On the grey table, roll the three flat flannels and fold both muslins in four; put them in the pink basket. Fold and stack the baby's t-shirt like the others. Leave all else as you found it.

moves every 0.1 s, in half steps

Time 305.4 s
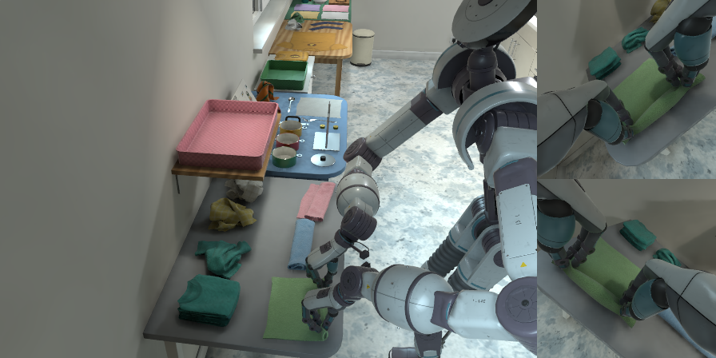C534 R543778515507600499400507497000t520547655i530565656m505562655e589728631 L538779477507600499595493469000t521455654i530434655m505438655e622667390

hold
Rt502515496
Rt502509497i500495498m501501499 Lt501493498i500503499m501499499
Rt501499498i500506500m500510500 Lt500501499i500494500m501490499
Rt501492498i500506498m500513500 Lt500507499i500485501m501487500
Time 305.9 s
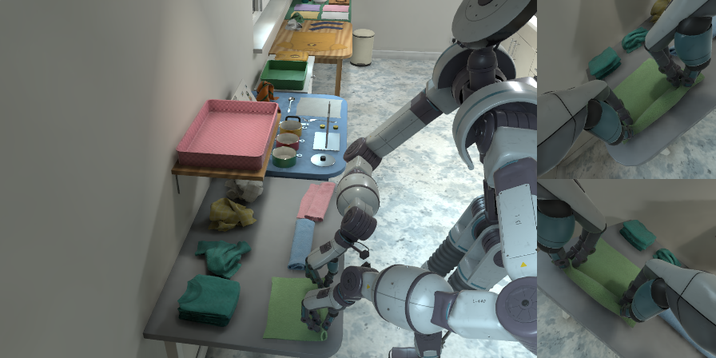C534 R543778515507600499400507497001t520545654i530565656m506568654e589728631 L538779477507600499595493469004t521455653i530431655m506432655e622667390

Rt501491499i500515500m500514500 Lt500508500i500487500m500486500
Rt501492500i500511498 Li500493499m500492500
Rt500497500i500508500 Lt500502500i500500499
Ri500502500
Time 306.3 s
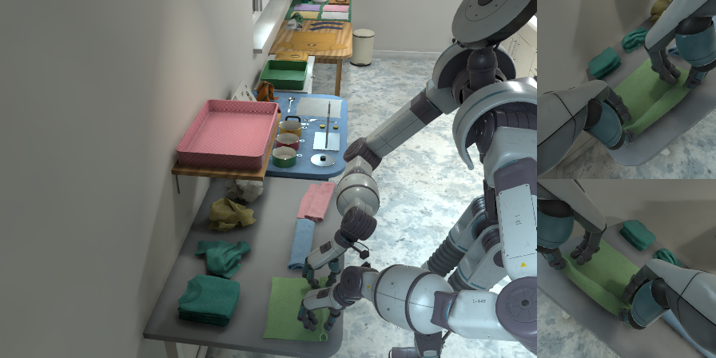C534 R543778515507600499400507497020t521537653i530578655m506578654e589728631 L538779477507600499595493469020t521462653i530422655m506421655e622667390

hold
Lm500501500
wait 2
R502490500502500506500t500497500i500503500m500503500 L502490500500500506500t500504500i500497500m500496500
R506480500503500512500 L504480500501500512500i500496500
R508478499501500514500 L508478497501500514500i500497500
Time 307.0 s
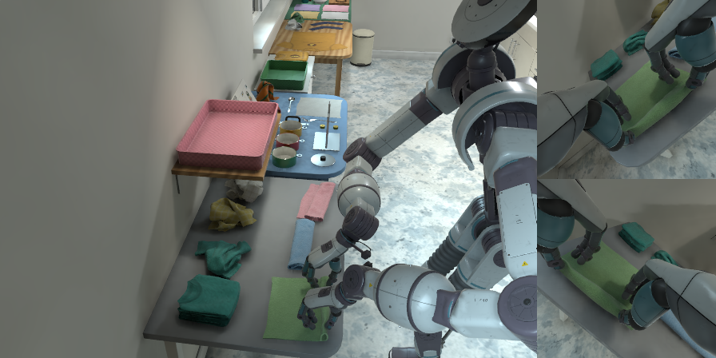C534 R543776515503600500400503497025t521535653i530581655m506581654e589728631 L537777477503600500595497469025t521465653i530420655m506419655e623665389

R510484499501500512500i500501500 L510484497501500512500
R510488499503500512500 L510486499501500512500
R510486497503500512500 L508488499503500512500
L506492500
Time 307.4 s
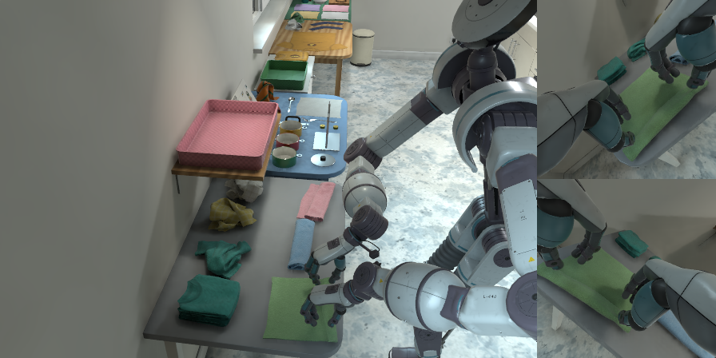C534 R544773515494600501400494497026t521535653i530581655m506581654e589728631 L539774477495600501595505470027t521466653i530418655m506418655e625661387

hold
R500500500
hold
hold
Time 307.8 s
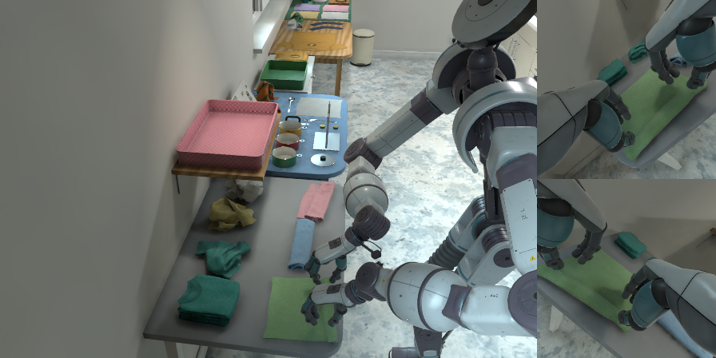C534 R545773515493600501400493497026t521535653i530581655m506581654e589728631 L539773477494600501595507470027t521466653i530418655m506418655e625660387

R506504500500496502500t500502500i500497500m500498500 L508504499500498502500t500497500i500503500m500503500
R510508497500494504500i500498500m500499500 L518508497500496504500i500502500m500501500
R514512497500494504500t501506499i500496499m500498500 L524512496500494504500t501493499i500504499m500502499
R514510497500494504500t500499500i500499500m500501500e498498506 L522510496498494504500t501500500i500501500m500501500
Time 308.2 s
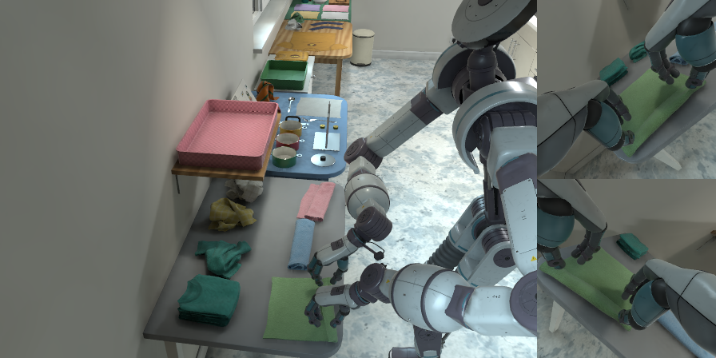C534 R546774515491600501401491494022t521537653i530579654m506580654e590728632 L542774476492600501596508472021t521462653i530421654m506420654e626660387

R514510499500494504500t500502500i500498500m500499500 L522512498500494504500t500498500i500502500m500502500
R512510499500494504500t500499500i500501500 L522510498500494504500t500502500i500499500m500501500
R514510497500494502500t500502500i500499500 L522510496500494504500
R514512497500494502500t500499500i500501500 L520510497500494504500t500501500i500499500
